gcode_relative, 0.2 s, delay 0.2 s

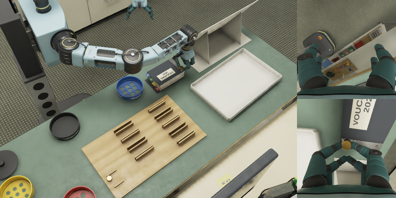R 600 -379 78, -1 0 -100, -26 96 0, 18, tips 19 -17 130, 19 17 130, -19 5 126, -19 -5 126. L 570 49 106, 0 1 -100, 88 -48 -1, 112, tips 19 72 127, 19 -72 127, -19 -72 127, -19 73 127. Base. Camera -91 -1235 1297, 28 51 -81, 87 -49 0

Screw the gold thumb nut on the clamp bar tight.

T1 G91 G1 X-4.9 Y-7.1 Z-0.8 A-0.2 B-0.1 C-23.9 S2.7
T1 M100 (thumb) 0.0 -1.3 2.1
T1 M100 (index) 0.0 2.9 3.0
T1 M100 (middle) 0.0 3.1 2.2
T1 M100 (ring) 0.0 -3.1 2.3
